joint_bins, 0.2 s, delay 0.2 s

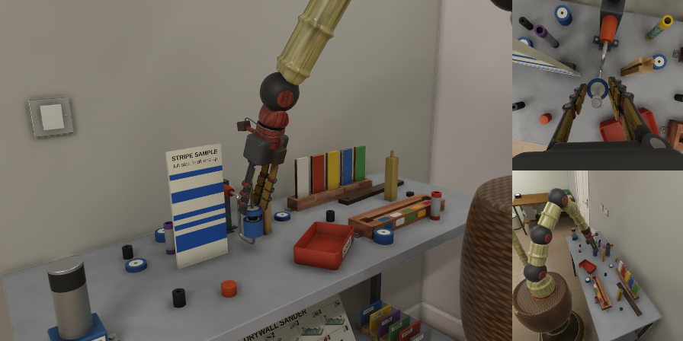R joints -32 31 8 109 -35 16 -121, 587 299 123, 34 2 -94, 9 -100 1, 46. Torso joints 295. Camera -116 905 442, 72 -64 -25, -67 -74 -4

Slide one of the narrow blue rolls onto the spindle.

128 128 128 128 128 128 128 78 128
